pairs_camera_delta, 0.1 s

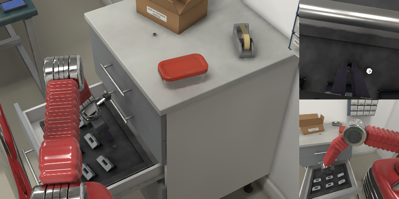R -168 150 1937, 30 56 78, 48 62 -63, 11. Camera 1506, -3 -70 -71

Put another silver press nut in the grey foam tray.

position x=+1 y=+1 z=+0 grip=+25
